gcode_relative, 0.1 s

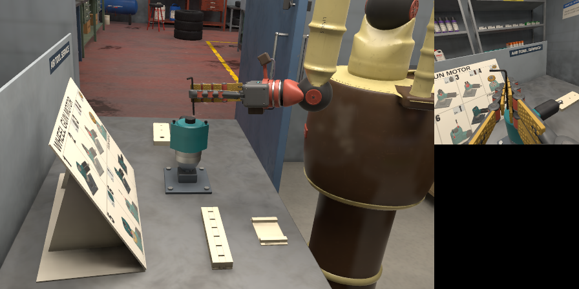R 506 244 254, 98 -13 -14, -14 -98 -10, 3. Base. Camera 365 1201 527, 8 -92 -39, -99 -12 8

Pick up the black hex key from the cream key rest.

G91 G1 X10.2 Y-0.6 Z-3.3 A-1.4 B-2.0 C1.6 S0.0
